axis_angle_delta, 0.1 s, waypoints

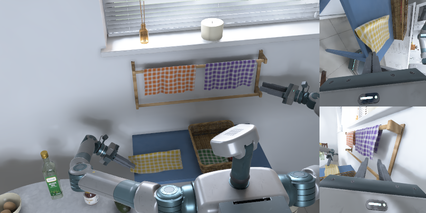R 761 -342 339, 59 81 4, 81 -59 0, 35. L 592 387 27, -19 -80 -57, -12 -56 82, 2. Base. Camera -752 311 1364, 81 -5 -58, -10 -99 -5

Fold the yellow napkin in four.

right position: 0.0 0.0 -0.1; rotation: -0.65 0.58 -0.48 0.6
left position: -0.2 -2.0 4.0; rotation: 1.00 0.03 0.00 12.2; gripper: 0.0
base: 0.0 -0.1 0.0
